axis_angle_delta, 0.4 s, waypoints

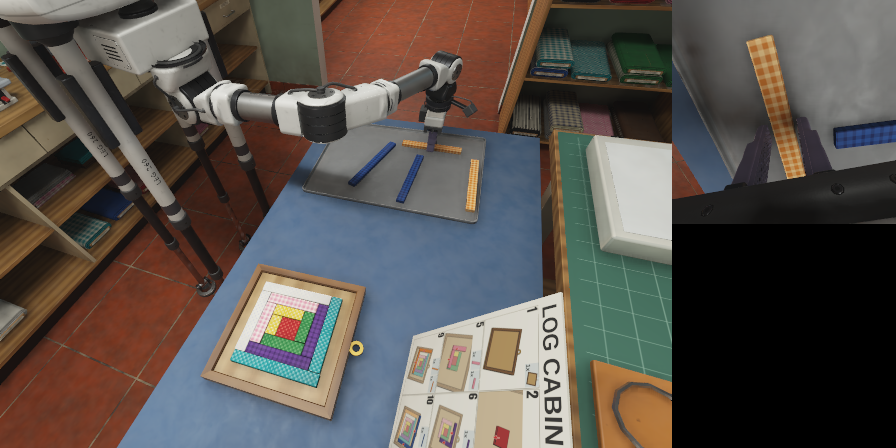R 720 370 21, -1 0 -100, 22 -98 -1, 28. Base. Camera 958 -429 638, -40 50 -77, 84 54 -9

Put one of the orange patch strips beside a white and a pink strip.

position: -0.1 -0.1 0.5; gripper: 0.0
